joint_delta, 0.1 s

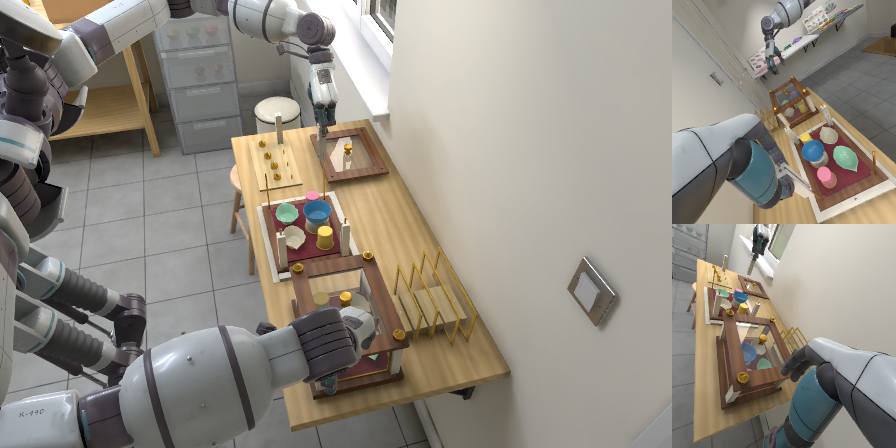R joints 116 88 -91 97 113 -61 -43, 628 -560 236, 0 -1 -100, 71 71 -1, 90, tips 21 3 153, 34 113 154, 9 113 155. L joints 127 46 -103 91 126 -60 -51, 748 132 274, 0 0 -100, -6 100 0, 5, tips 21 -40 153, 24 -76 154, 9 -56 78. Torso joints 459. Base. Camera 479 -1037 1067, 19 69 -70, 97 -25 1

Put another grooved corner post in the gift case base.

R500501500502499501501501t500500500i500500500m500500500 L486484508485505489472495t501494499i501506499m500500500 B500500500
